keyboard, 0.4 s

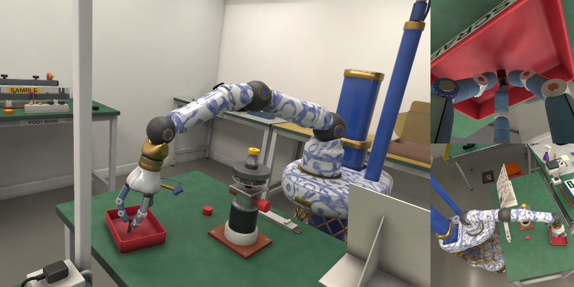R -171 434 710, -22 97 -12, -48 -21 -85, 17, tips 0 -16 146, 15 7 147, -15 8 147. Base. Camera 1225, 3 27 96, 99 -12 0

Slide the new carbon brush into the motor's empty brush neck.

> r6 z5 index -1 1 -1
